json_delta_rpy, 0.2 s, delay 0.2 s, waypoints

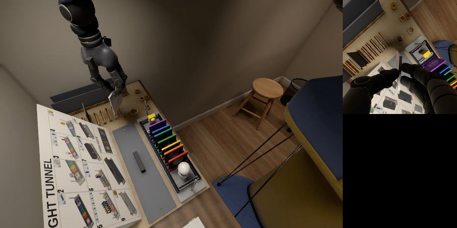R 704 -373 257, -5 1 -100, -94 35 5, 0, tips 0 -12 176, 15 10 178, -15 11 178. Base. Camera 549 94 663, -9 -62 -78, -99 13 1

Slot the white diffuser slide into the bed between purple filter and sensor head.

{"arm": {"position": {"x": -47.3, "y": 18.2, "z": -0.9}, "rotation": {"roll": 0.7, "pitch": 0.6, "yaw": -17.2}, "thumb": {"thumb_x": 0.0, "thumb_y": 18.8, "thumb_z": -9.1}, "index": {"index_x": 0.0, "index_y": -14.0, "index_z": -6.3}, "middle": {"middle_x": 0.0, "middle_y": -14.0, "middle_z": -5.9}}, "base": {"forward": 0.0, "left": 0.1, "turn_left": 0.1}}
